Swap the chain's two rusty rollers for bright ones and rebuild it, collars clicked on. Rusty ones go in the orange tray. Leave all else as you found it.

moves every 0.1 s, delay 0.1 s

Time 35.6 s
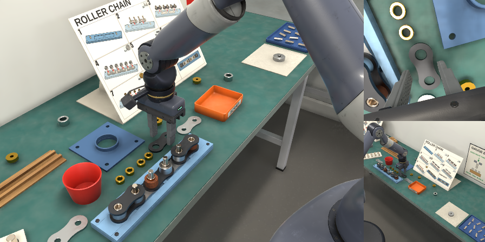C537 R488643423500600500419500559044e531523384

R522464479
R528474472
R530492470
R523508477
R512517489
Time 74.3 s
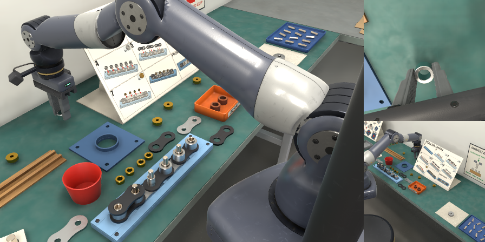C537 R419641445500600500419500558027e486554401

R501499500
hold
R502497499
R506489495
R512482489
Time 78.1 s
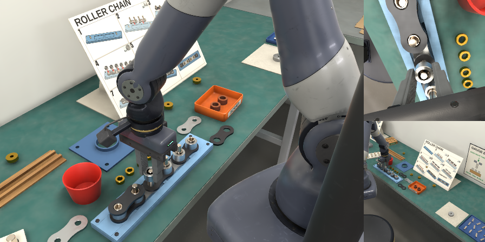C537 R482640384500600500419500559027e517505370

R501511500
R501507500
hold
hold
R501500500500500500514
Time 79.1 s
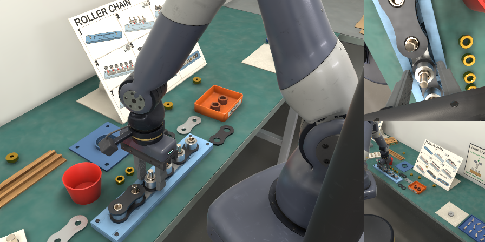C537 R482643384500600500419500559041e514507371

R501482502
R501472507
R502468515500500500505
R503478530
R505493543
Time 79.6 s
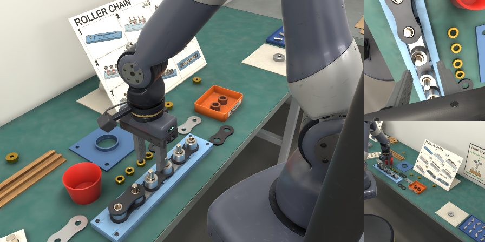C537 R483631391500600500419500559041e525502371

R505503550
R505507550500500500505
R505510550
R506511548500501500497
R505514537
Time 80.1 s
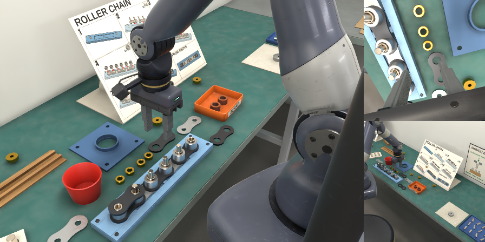C537 R486634418500600499419501559046e523507386

R503515524501500500500
R502510511
hold
hold
hold
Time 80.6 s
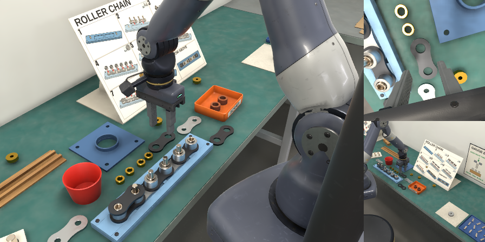C537 R487639424501600500419501559043e521510391

hold
hold
R500511500
R499522499
R500524499
R501519500
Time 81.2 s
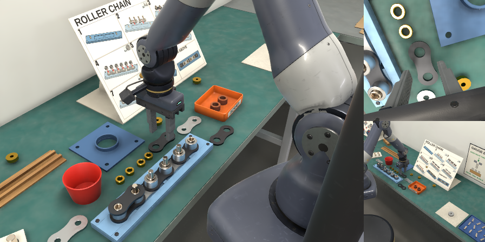C537 R486646424501600500419501559043e517514395

R501512500
R501505500
hold
hold
R501499499500500500475
hold
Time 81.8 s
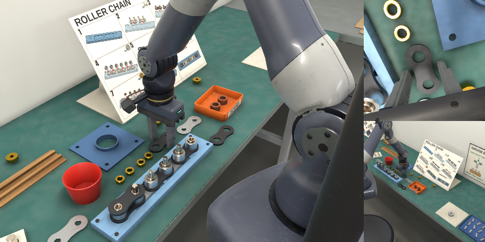C537 R487650424500600500419501559043e515516396

hold
hold
hold
hold
R500499500
R500495500
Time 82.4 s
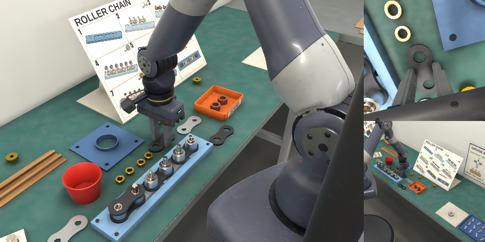C537 R487649424501600500419501559028e515516396

R501489500
R501480497
R501472493
R501470480
R501473467
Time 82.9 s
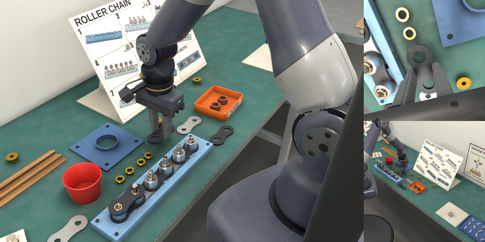C537 R486638420500600500420500559028e521509389

R501481459500499500500
R501488455
R501491453
R501493454
R501497464
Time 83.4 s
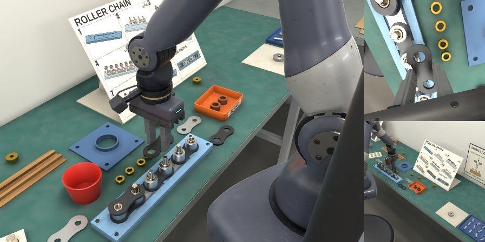C537 R486631395500600501419500559028e526502373

R500501476
R500501487
R501500496
hold
hold
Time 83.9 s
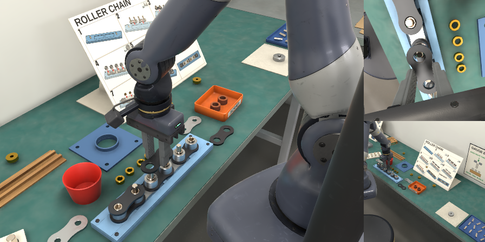C537 R486632389500600500419500559028e526501370

R501505501
R501510501
R501513501
R501513500
R501512500
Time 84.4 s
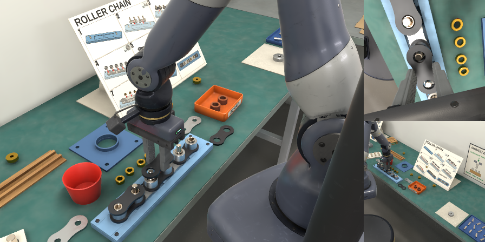C537 R486637389500600500419500559028e521504372

R501509500
R501504500
R501501500
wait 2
R501500500500500500516
hold
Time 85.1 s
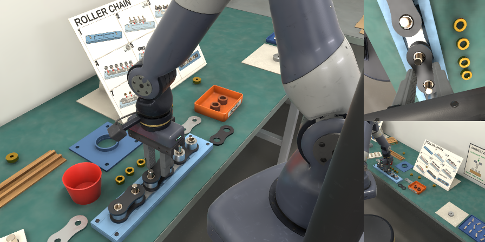C537 R486640389500600500419500559028e519505373

hold
hold
R501498500
R501494500
R503487503
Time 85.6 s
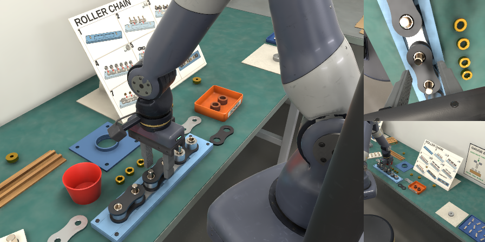C537 R486639389500600500419500559044e520504373

R508478508
R517479518
R528489530
R535498538
R538502540
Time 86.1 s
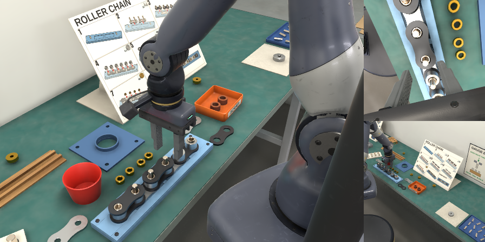C537 R496631399500600500419500559044e532500375

R538504540
R538505540500501500500
R538506541
R537506540
R533509535
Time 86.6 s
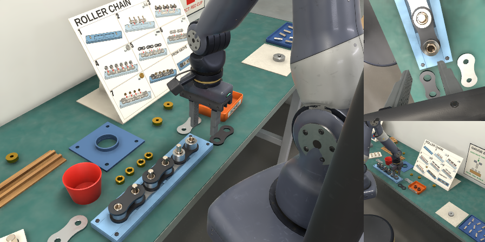C537 R517634421500600499420500559044e540502388

R525513526
R514512516
R506506507
hold
R500500499501500500500
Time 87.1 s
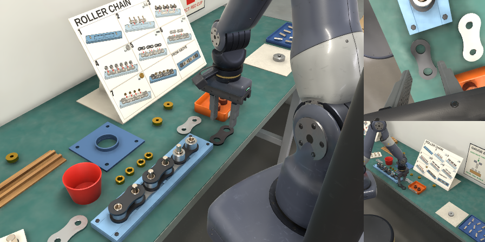C537 R526638430500600499420501559044e541505395

hold
hold
R500511500
R500522499500501500500
R500524500
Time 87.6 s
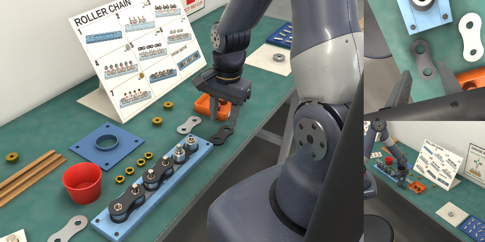C537 R526642430500600500420500559044e539507399

R500519500
R501511500
R501505499
hold
hold
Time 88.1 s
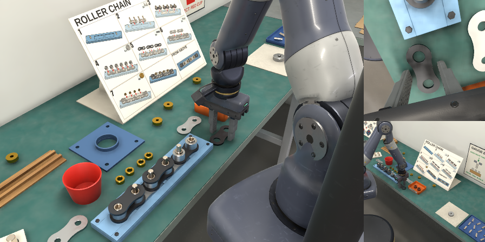C537 R526649430500600500420500560044e537511404

R500499500500500500475
hold
hold
R501500500
hold
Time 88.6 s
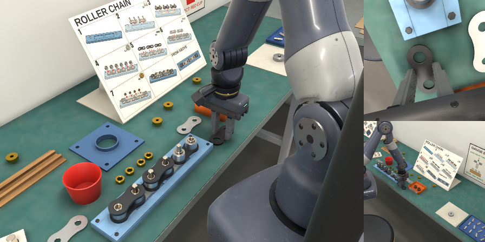C537 R526649430500600500420500560028e537511404

hold
R501499500
R501495500
R499489499
R495478495
R489469490
R478470480
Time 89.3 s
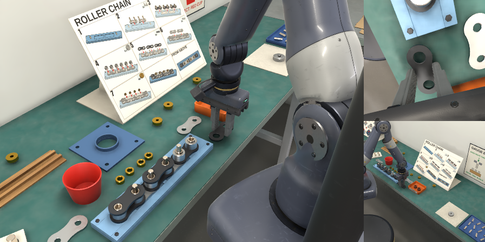C537 R524642429500600500420500560028e539506395

R468475470
R462479466500499500500
R462483466
R469493472
R478501480
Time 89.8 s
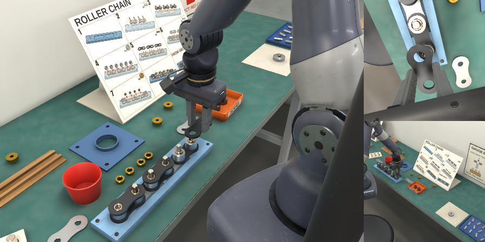C537 R506631413501600501420500559028e535500380

R488503490
R496501497
R500500500
hold
R501501500
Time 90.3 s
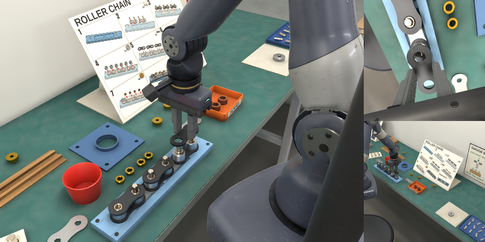C537 R501632409500600500420500559028e533501379

R501505499
R501509499
R501512500
R501513500
R501512500
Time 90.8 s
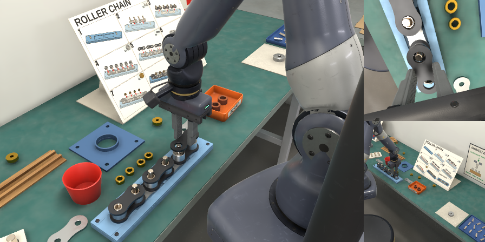C537 R501637409500600500420500559028e529503383

R501509500
hold
hold
R501501500500500500516
hold
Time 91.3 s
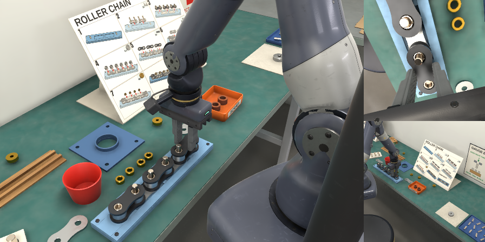C537 R501639409500600500420500559028e527504384

hold
hold
R501498500
R501496500
R501492501
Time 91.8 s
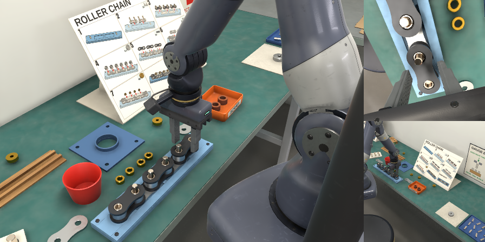C537 R501639409500600500420500559044e528504384

R501483507
R502478515
R503486532
R505498546
R506506553
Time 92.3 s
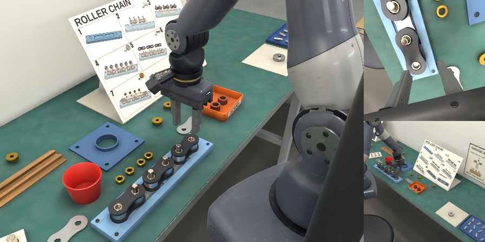C537 R503632422500600500420500559044e532503386

R506509551
R505513539
R504515526
R502510513
hold
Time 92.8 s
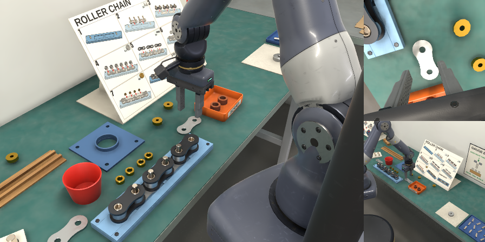C537 R505639441500600500420501559044e530511400

hold
hold
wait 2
R500499499
hold
hold
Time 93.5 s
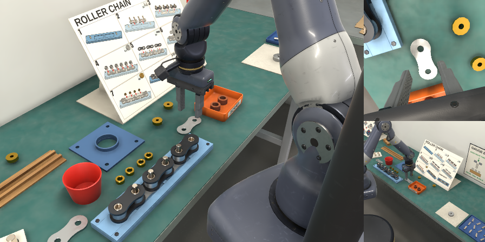C537 R505639441500600500420500559044e530511400

hold
R501511500
R500522500
R500523499
R501519499
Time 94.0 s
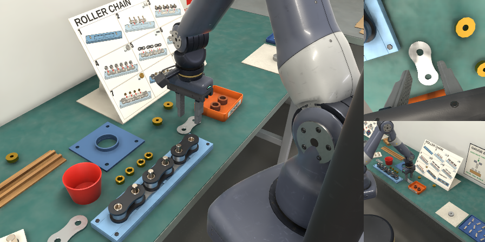C537 R505646441501600500420500559044e527515404

R501511499
R501504500
R500501500
hold
hold
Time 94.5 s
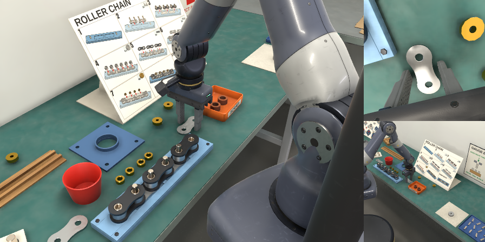C537 R505649441500600500420500559044e526517406

R501500500500500500475
hold
R501499499
hold
hold
hold
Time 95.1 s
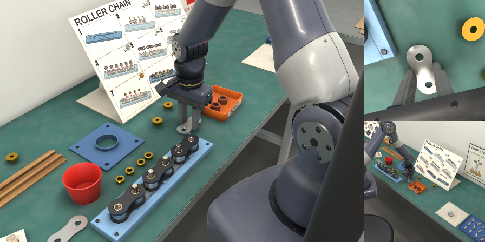C537 R505649441501600500420500559028e526517406

hold
R501494500
R501488499
R500477495
R497468489
R494468474
R491474458
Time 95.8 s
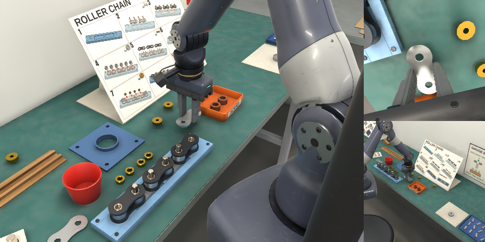C537 R504638437500600500420500559028e530508396

R489482450
R489488448
R488490446499499500500
R488492447
R491500458
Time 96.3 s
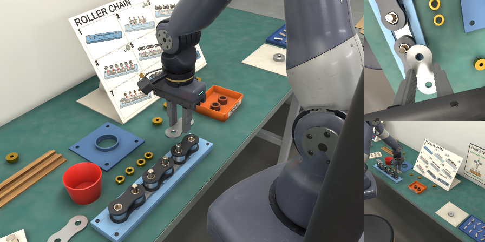C537 R496630409501600501419500559028e532501377

R494506471
R497505485
R500501495
hold
hold
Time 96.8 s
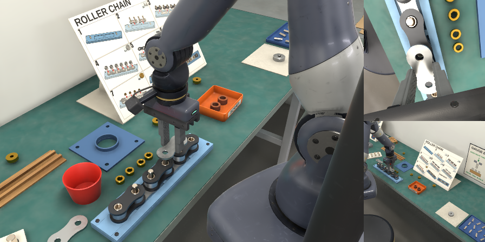C537 R494632399500600500419501559028e530501374

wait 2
R500501501
R500503501
R500504501
R500504500
R501506500
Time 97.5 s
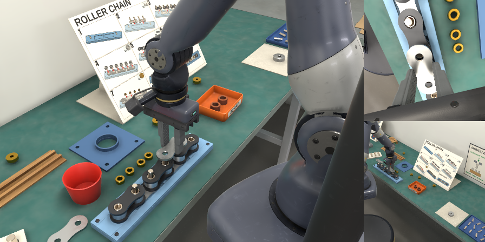C537 R493633399500600500419500559028e528502376

R501509500
R501511500
R501510500
R501506500
hold
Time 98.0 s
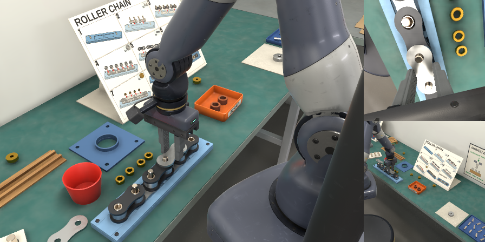C537 R494638399500600500419500559028e524504378

hold
R501500500500500500516
hold
hold
hold
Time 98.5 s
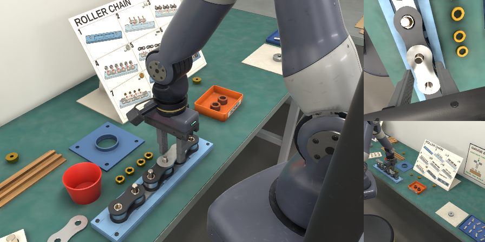C537 R494638399500600500419500559044e524504378

hold
hold
R501498500
R501494500
R500485500
R500473500
